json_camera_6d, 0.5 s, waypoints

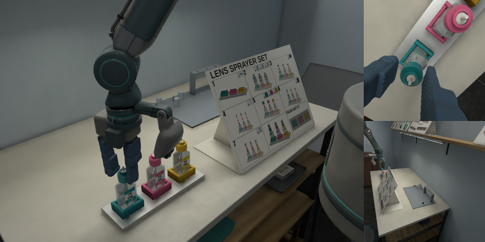R -112 119 656, 1 88 48, 91 19 -36, 37. Base. Camera 532, -1 -88 -48
{"arm": {"position": [-0.112, 0.119, 0.656], "rotation": [0.404, -0.442, 0.801, 0.915, 0.187, -0.358], "gripper": 0.037}, "base": [0.000, 0.000, 0.000]}

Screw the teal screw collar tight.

{"arm": {"position": [-0.113, 0.118, 0.660], "rotation": [0.170, -0.473, 0.864, 0.985, 0.075, -0.153], "gripper": 0.019}, "base": [0.001, 0.000, 0.000]}
